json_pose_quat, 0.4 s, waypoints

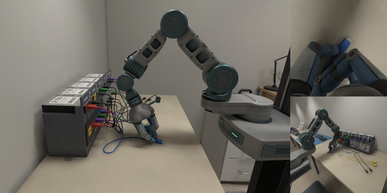R 473 1 18, -45 22 -87, 45 89 0, 7, tips 0 -13 157, -23 0 95, 0 13 157, 16 0 125. Base. Camera 574 665 434, -9 -94 -33, -100 8 3
{"arm": {"position": [0.473, 0.001, 0.018], "rotation": [0.251, -0.222, -0.940, -0.060], "gripper": 0.007, "thumb": [0.000, -0.013, 0.157], "index": [-0.023, 0.000, 0.095], "middle": [0.000, 0.013, 0.157], "ring": [0.016, 0.000, 0.125]}, "base": [0.000, 0.000, 0.000]}

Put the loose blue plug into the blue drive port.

{"arm": {"position": [0.473, 0.001, 0.015], "gripper": 0.000, "thumb": [0.000, 0.002, 0.150], "index": [-0.024, 0.000, 0.097], "middle": [0.000, -0.003, 0.148], "ring": [0.020, 0.000, 0.120]}}
